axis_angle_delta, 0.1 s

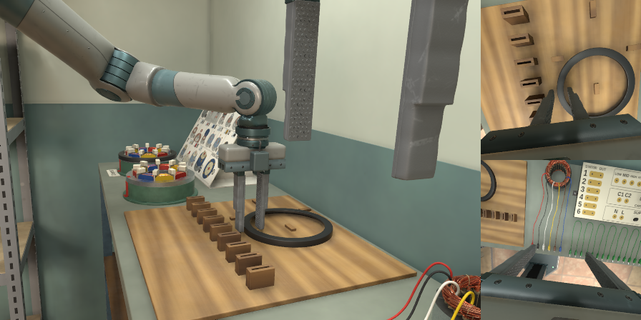R 467 -235 286, 0 0 -100, 0 -100 0, 128. L 593 225 31, 0 0 -100, 100 1 0, 34. Base. Camera 286 -477 331, 36 91 -21, 93 -37 3

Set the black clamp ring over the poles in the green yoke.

right position: 0.0 0.0 0.0; rotation: -0.25 -0.96 0.10 0.1
left position: 0.0 0.0 -0.6; rotation: 0.20 -0.97 -0.12 0.1
base: 0.0 0.0 0.0
